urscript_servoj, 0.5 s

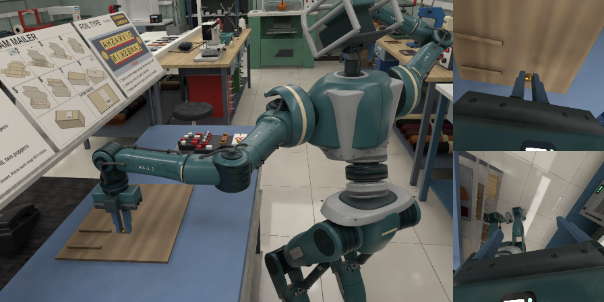R joints 149 66 -108 111 -53 115 -130, 312 -310 321, 0 0 -100, 0 -100 0, 110. L joints 96 129 -91 81 86 -94 -82, 55 718 60, -1 0 -100, -56 -83 1, 15. Torso joints 316. Base. Camera -787 800 646, 82 -38 -43, -44 -90 -5
servoj([2.6057, 1.1526, -1.8806, 1.9445, -0.9280, 2.0077, -2.2676]) # right
rq_move(0) # right
servoj([1.6714, 2.2511, -1.5816, 1.4160, 1.4923, -1.6364, -1.4334]) # left
rq_move(221) # left
set_torso([0.316])
set_base([0.000, 0.000, 0.0000])

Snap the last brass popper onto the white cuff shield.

servoj([1.6655, 2.2274, -1.5329, 1.8263, 1.5436, -1.7077, -1.0003]) # left
rq_move(238) # left
set_base([0.000, 0.000, -0.0001])
